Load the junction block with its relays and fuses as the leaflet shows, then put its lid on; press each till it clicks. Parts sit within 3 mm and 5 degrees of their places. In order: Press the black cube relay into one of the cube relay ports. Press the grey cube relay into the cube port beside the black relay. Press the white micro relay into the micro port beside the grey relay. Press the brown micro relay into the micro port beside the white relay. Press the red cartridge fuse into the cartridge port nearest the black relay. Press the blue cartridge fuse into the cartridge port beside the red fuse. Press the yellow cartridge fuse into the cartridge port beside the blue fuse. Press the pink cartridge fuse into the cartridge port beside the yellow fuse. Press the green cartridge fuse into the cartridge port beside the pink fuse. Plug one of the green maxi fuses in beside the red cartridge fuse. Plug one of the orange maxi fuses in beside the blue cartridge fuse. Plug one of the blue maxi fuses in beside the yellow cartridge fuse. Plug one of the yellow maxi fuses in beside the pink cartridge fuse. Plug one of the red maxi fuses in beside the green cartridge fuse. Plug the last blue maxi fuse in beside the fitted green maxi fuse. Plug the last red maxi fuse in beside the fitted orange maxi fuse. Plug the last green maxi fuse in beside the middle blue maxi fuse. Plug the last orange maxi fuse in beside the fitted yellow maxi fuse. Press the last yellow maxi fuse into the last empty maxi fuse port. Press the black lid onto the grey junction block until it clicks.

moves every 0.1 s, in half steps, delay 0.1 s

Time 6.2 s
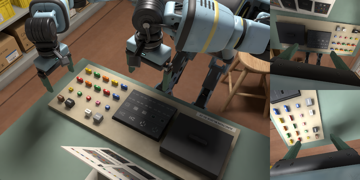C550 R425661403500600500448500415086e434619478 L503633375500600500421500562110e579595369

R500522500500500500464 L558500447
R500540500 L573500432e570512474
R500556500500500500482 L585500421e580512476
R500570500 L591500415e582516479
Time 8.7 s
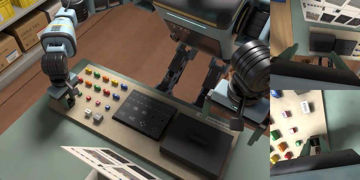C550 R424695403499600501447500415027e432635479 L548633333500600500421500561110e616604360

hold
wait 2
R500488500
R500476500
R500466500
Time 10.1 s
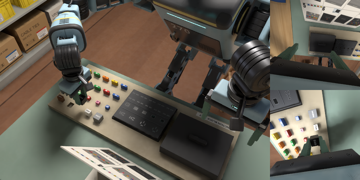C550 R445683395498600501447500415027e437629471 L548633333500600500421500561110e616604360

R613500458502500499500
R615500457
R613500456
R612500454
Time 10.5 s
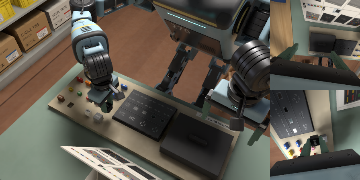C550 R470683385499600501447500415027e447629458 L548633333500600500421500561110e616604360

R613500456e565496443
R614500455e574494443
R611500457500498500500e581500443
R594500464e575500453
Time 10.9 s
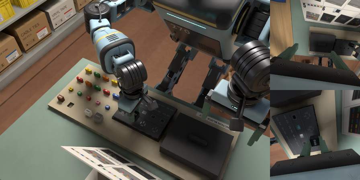C550 R495683375498600501447500415027e464628445 L548633333500600500421500561110e616604360

R574502472
R549508481
R527518488
R511520494
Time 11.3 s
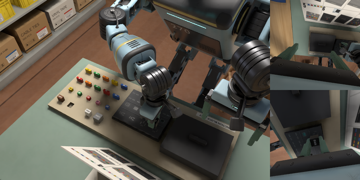C550 R507685370498600501448500415027e474630439 L548633333500600500421500561110e616604360

R504516498
hold
hold
hold
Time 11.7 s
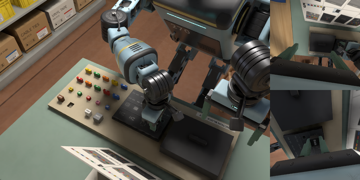C550 R507687370499600501448500415027e474631439 L548633333500600500421500561110e616604360

hold
R498502496498500501500
R496504493
R497504495
R501504497
R502508499
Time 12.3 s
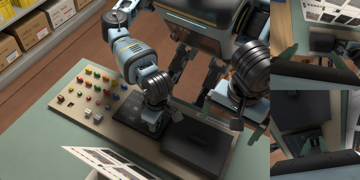C550 R506688369498600500448499415027e475631439 L548633333500600500421500561110e616604360

R501512502
R500518500497502499500
R500524500
R500526500500500500500
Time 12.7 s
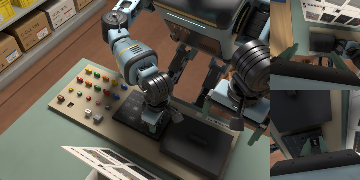C550 R507689369498600499447499415027e474632439 L548633333500600500421500561110e616604360

R500530500
hold
hold
R500512500
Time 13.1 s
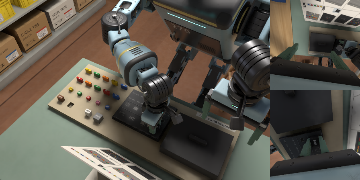C550 R507691369498600499447498415027e474633439 L548633333500600500421500561110e616604360

R500504500502500499512
hold
R500500500
hold
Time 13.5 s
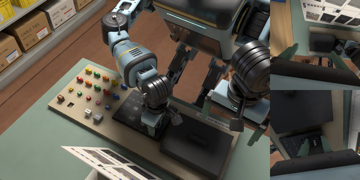C550 R507691369499600500447499415039e474634439 L548633333500600500421500561110e616604360

R500494500
R500476500
R498460501e497470504
R490472503498500501500e491476505
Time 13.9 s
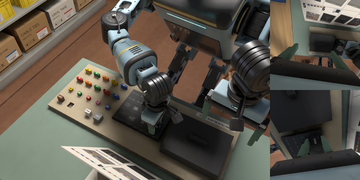C550 R507686369499600500447499415039e474630439 L548633333500600500421500561110e616604360

R479494507 L500500500
R458510511
R440514516
R419510523
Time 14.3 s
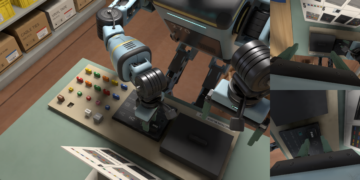C550 R498687372498600499447498415039e467631442 L548633333500600500421500561110e616604360

R403504527
R398500529e436496545
R398500529e442494544
R398500529e449498541
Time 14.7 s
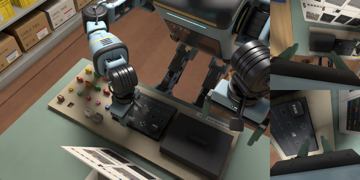C550 R479687377498600499447498415039e457631449 L548633333500600500421500561110e616604360

R401500527e455502542
R415500523e466498534
R432500518
R455502513
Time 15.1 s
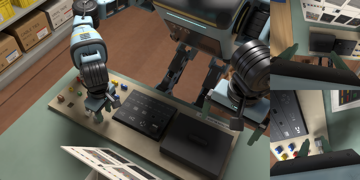C550 R458687383499600500447499415039e445631460 L548633333500600500421500561110e616604360

R475506509
R488508504
R496510500
R500508500
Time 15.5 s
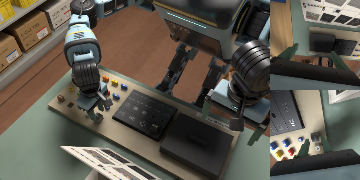C550 R454689384499600500447499415039e444632461 L548633333500600500421500561110e616604360

hold
hold
hold
R500516500502500499500
R499532498502498499494
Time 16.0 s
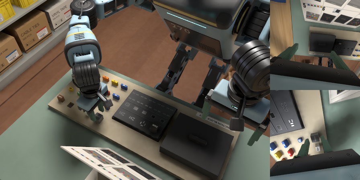C550 R454689385498600500447499415039e444632461 L548633333500600500421500561110e616604360

R501530497
R500516500
hold
hold
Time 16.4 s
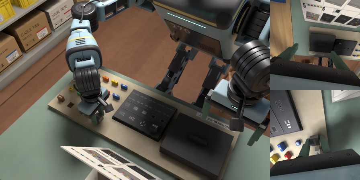C550 R454695384499600501448500415033e445635460 L548633333500600500421500561110e616604360

hold
R500500500500502500467
hold
hold
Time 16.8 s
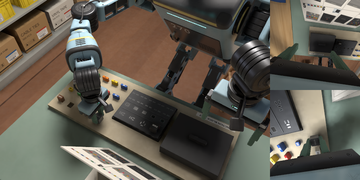C550 R454695384499600501447500415027e445635460 L548633333500600500421500561110e616604360

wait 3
R500490500
R500478500
R500466500
R502460499
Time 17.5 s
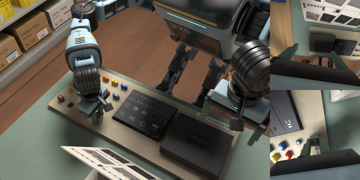C550 R454692384499600501447500415027e444633461 L548633333500600500421500561110e616604360

R510460497
R522468495
R542484494e513482486
R561494488
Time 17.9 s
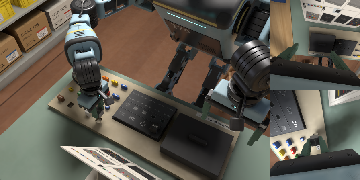C550 R458684384499600501447500415027e446629459 L548633333500600500421500561110e616604360

R582498484
R597500482
R603500481
R602502480
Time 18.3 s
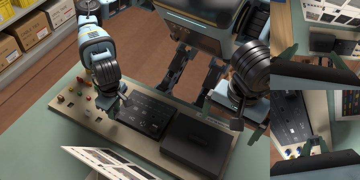C550 R476684380499600500447500415027e454629452 L548633333500600500421500561110e616604360

R588500483e544494468
R568500487
R543504491
R527512495
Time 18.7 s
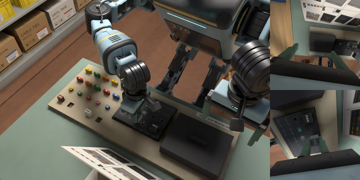C550 R494684376499600500447499415027e462629446 L548633333500600500421500561110e616604360

R512514498
R502514499
R500508500
hold
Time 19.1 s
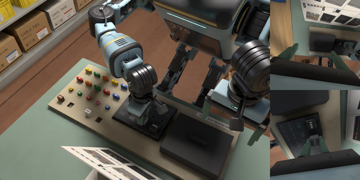C550 R496687376499600500447499415027e463630445 L548633333500600500421500561110e616604360

R500500500
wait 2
R499502498
R499504498
R500508500
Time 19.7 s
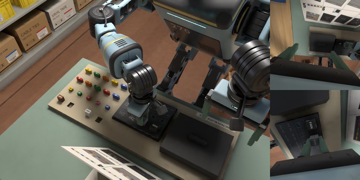C550 R496688376499600500447499415027e463631445 L548633333500600500421500561110e616604360

R500512500
R500516500
R500524500
R500528500
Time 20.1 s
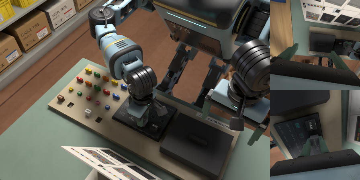C550 R496689376499600500447499415027e463632445 L548633333500600500421500561110e616604360

R498530501
hold
hold
R500512500
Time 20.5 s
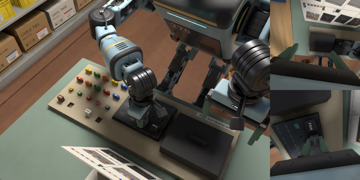C550 R496691376499600500447499415027e463633445 L548633333500600500421500561110e616604360

R500504500500498500512
hold
R500502500
hold
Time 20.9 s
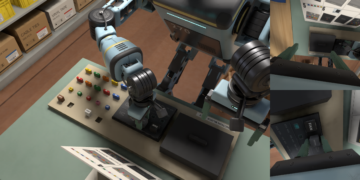C550 R496691376499600500448499415039e463633445 L548633333500600500421500561110e616604360

R498494501
R498476501
R498460501e500472500
R492472502
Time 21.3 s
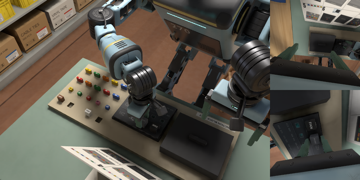C550 R496686376499600500448499415039e462630445 L548633333500600500421500561110e616604360

R480494506500502500488
R460510510
R440514516
R419510523
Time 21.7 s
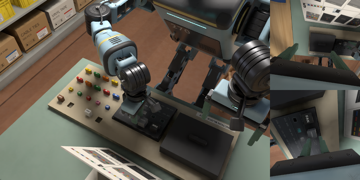C550 R487687378499600500447499415027e457630449 L548633333500600500421500561110e616604360

R405504526
R401500527e450496547
R400500528e455494544
R400500528e461496541
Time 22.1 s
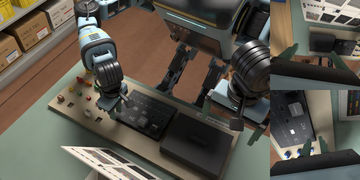C550 R466687384499600500447499415027e446630459 L548633333500600500421500561110e616604360

R401502527
R415500523501498502500
R435500519
R456502512
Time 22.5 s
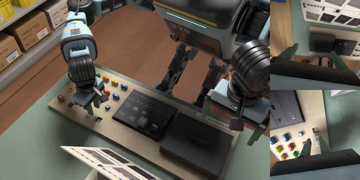C550 R448687390499600500448500415027e440631466 L548633333500600500421500561110e616604360

R474504507
R488508502
R496512500
hold
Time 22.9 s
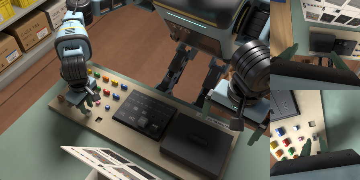C550 R444689391498600501448500415027e439632467 L548633333500600500421500561110e616604360

hold
hold
R502516499
R502530499500502500494
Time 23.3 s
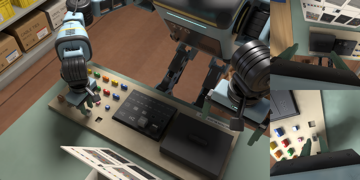C550 R444691391498600500448499415027e439633467 L548633333500600500421500561110e616604360

R500528500
R500516500
R500508500
hold
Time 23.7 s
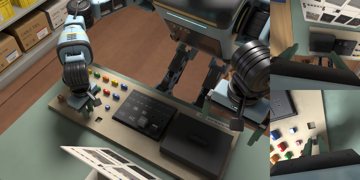C550 R444695391498600501447500415021e439635467 L548633333500600500421500561110e616604360

R500500500
R500500500500500500479
hold
hold
hold
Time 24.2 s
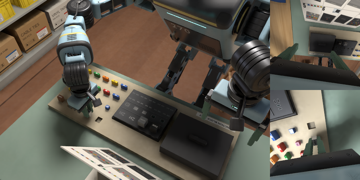C550 R444695391498600501447500415014e439635467 L548633333500600500421500561110e616604360

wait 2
R500488500
R500476500
R500466500e499474503
R503462501
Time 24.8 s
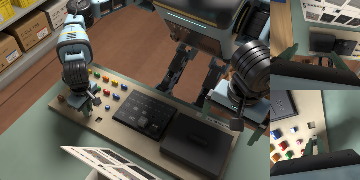C550 R444692390498600500447499415014e439634467 L548633333500600500421500561110e616604360

R511462499
R522470495
R543482491
R561494488
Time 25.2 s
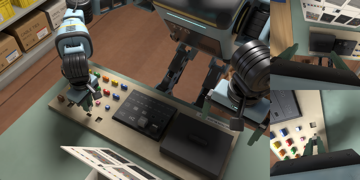C550 R448684390498600500447499415014e440629466 L548633333500600500421500561110e616604360

R580500485
R596502481
R602500480e537494458
R601500481e539492459
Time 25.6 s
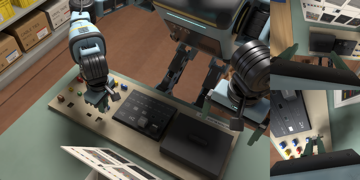C550 R466684386498600500447499415014e447629459 L548633333500600500421500561110e616604360

R586500484e536496465
R569500488
R545506492
R527512495
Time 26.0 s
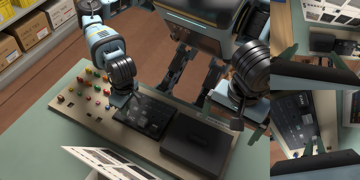C550 R484684383498600500447499415014e453629452 L548633333500600500421500561110e616604360

R510514497
R502514499
R500508500
hold
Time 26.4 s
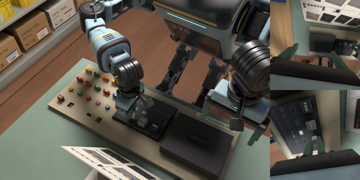C550 R486687382498600500447499415014e454630452 L548633333500600500421500561110e616604360

hold
R500502500
R500504500
R500508500
R500512500
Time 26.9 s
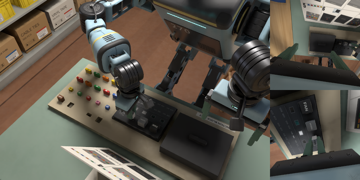C550 R486688382498600500447499415014e454631452 L548633333500600500421500561110e616604360

R500518500
R500524500
R500526500
R500530500
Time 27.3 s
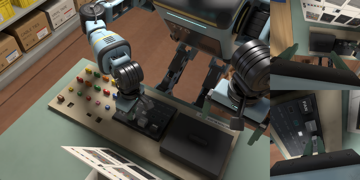C550 R486690382498600500447499415014e454632452 L548633333500600500421500561110e616604360

hold
hold
R500512500
R500504500502500499512
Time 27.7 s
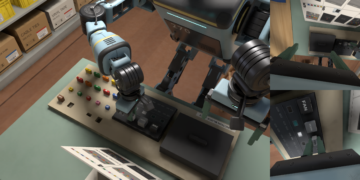C550 R486691382498600500447499415014e454632451 L548633333500600500421500561110e616604360

R500502500
hold
hold
R500496500
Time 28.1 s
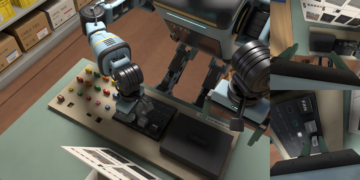C550 R486691382498600501447500415026e454633451 L548633333500600500421500561110e616604360

R498476501
R498458501e499470503
R490470503498500501500
R477494508
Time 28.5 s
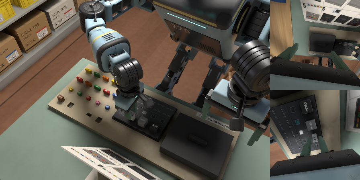C550 R485685382498600500447499415026e453628452 L548633333500600500421500561110e616604360

R455512517
R432514525
R410510534
R392502539e448500559
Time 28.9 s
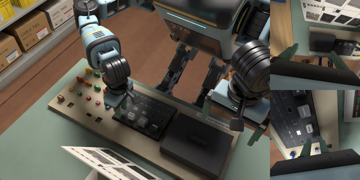C550 R471687388498600500447499415026e445630460 L548633333500600500421500561110e616604360

R385500543e450496563
R385500543e457500559
R385500543e462502561
R385500543e468500555
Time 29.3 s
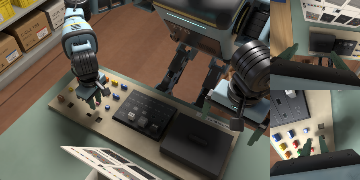C550 R449687396498600500447499415026e437630470 L548633333500600500421500561110e616604360

R385502543e474502545
R388502541e480502543
R403500535
R425500529500500500500
